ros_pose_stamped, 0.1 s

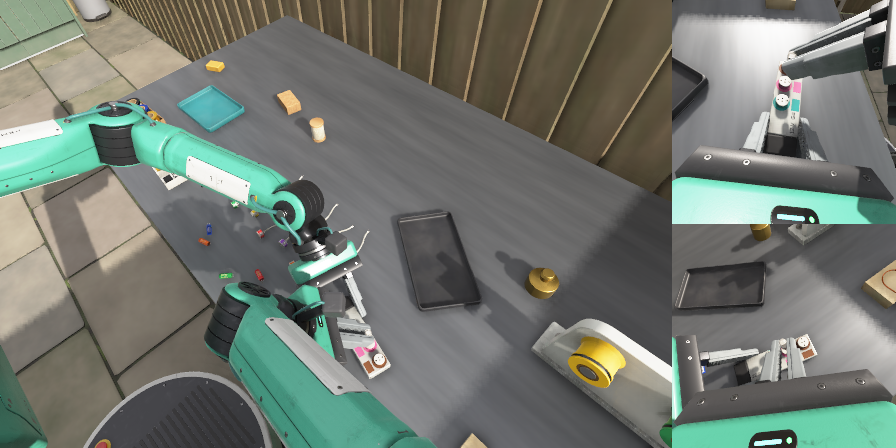R 494 -298 886, 57 -37 -73, -55 -84 0, 8. L 515 -244 837, -23 -67 -71, -95 32 0, 39. Camera 349 -451 1457, 38 46 -80, 68 -73 -9
right_pose: {position: {x: 0.4938, y: -0.2984, z: 0.8863}, orientation: {x: 0.892, y: -0.265, z: 0.350, w: 0.104}}
right_gripper: {position: 0.0084}
left_pose: {position: {x: 0.5148, y: -0.2435, z: 0.8375}, orientation: {x: 0.538, y: -0.750, z: 0.222, w: 0.313}}
left_gripper: {position: 0.0390}

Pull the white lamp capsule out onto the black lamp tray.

right_pose: {position: {x: 0.4942, y: -0.2989, z: 0.8879}, orientation: {x: 0.892, y: -0.265, z: 0.351, w: 0.104}}
right_gripper: {position: 0.0000}
left_pose: {position: {x: 0.5146, y: -0.2430, z: 0.8365}, orientation: {x: 0.541, y: -0.753, z: 0.217, w: 0.306}}
left_gripper: {position: 0.0004}
